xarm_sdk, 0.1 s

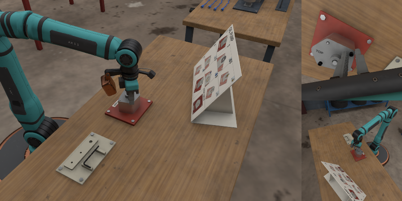R 505 210 88, -1 0 -100, 75 -67 0, 18. Camera 1056 -419 815, -44 61 -66, 81 59 1
arm.set_servo_cartesian([505.4, 209.7, 88.4, -179.7, 0.4, 48.2])
arm.set_gripper_position(135)

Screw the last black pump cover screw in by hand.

arm.set_servo_cartesian([505.5, 209.4, 88.4, -179.8, 0.0, 84.9])
